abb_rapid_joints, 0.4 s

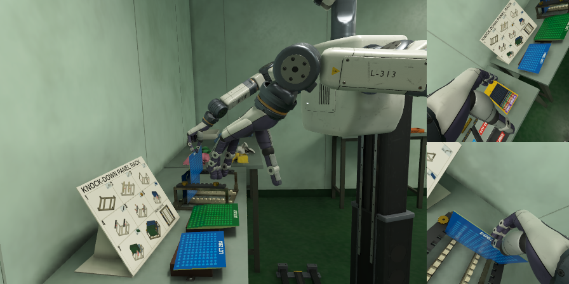R joints 57 103 -84 112 45 -37 62, 408 -574 1067, 2 -7 -100, 91 -42 4, 0, tips 15 42 124, 24 54 125, 7 53 125, -10 43 56, -22 42 51. L joints 55 77 -51 116 96 -61 -17, 476 294 1174, 0 0 -100, -64 77 0, 96, tips 15 12 123, 21 -106 124, 4 -106 125, -13 -107 122, -28 -104 102. Torso joints 872. Base. Camera 678 834 1336, -24 -96 -16, -97 25 -5
T_ROB_R: MoveAbsJ [56.8,103.4,-84.3,112.2,45.2,-37.3,62.0], vmax, fine, tool0;
T_ROB_R: g_MoveTo 0.0;
T_ROB_R: Set_thumb [15.2,42.3,124.2];
T_ROB_R: Set_index [23.9,53.7,125.0];
T_ROB_R: Set_middle [7.3,53.2,125.1];
T_ROB_R: Set_ring [-10.1,43.0,55.7];
T_ROB_R: Set_little [-21.9,41.6,50.6];
T_ROB_L: MoveAbsJ [54.9,77.4,-51.2,115.7,95.6,-61.1,-16.7], vmax, fine, tool0;
T_ROB_L: g_MoveTo 96.0;
T_ROB_L: Set_thumb [15.1,12.0,123.1];
T_ROB_L: Set_index [21.1,-105.7,124.2];
T_ROB_L: Set_middle [4.0,-106.2,125.3];
T_ROB_L: Set_ring [-12.5,-106.9,121.5];
T_ROB_L: Set_little [-28.1,-104.4,102.2];
Set_torso [872.4];
Set_base [0.0,0.0,0.0];

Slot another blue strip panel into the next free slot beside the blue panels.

T_ROB_R: MoveAbsJ [56.4,103.3,-85.3,111.2,45.3,-34.7,62.8], vmax, fine, tool0;
T_ROB_R: Set_thumb [17.7,63.5,114.8];
T_ROB_R: Set_index [21.2,44.7,120.8];
T_ROB_R: Set_middle [5.6,42.8,119.7];
T_ROB_R: Set_ring [-10.2,43.2,55.6];
T_ROB_R: Set_little [-21.2,40.8,51.3];
T_ROB_L: MoveAbsJ [54.9,77.4,-51.2,115.7,95.5,-61.1,-16.7], vmax, fine, tool0;
